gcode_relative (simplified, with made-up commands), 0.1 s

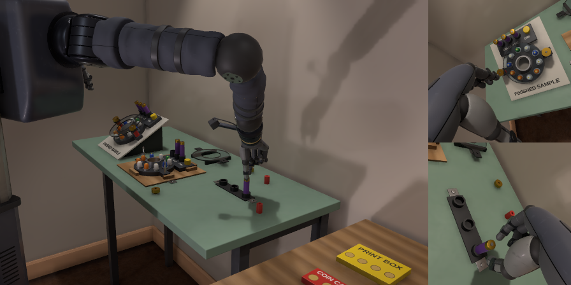R 459 -418 86, 0 0 -100, 97 26 0, 16, tips 15 25 124, 15 69 125, 6 44 74, -10 40 66, -21 39 59. L 460 315 274, 1 0 -100, -99 17 -1, 96, tips 15 12 123, 21 -106 124, 4 -106 125, -13 -107 122, -28 -104 102. Base. Camera -576 -920 526, 82 49 -29, 52 -86 1

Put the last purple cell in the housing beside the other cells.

T1 G91 G1 X1.3 Y1.4 Z-6.2 A0.0 B0.0 C0.0 S16.2
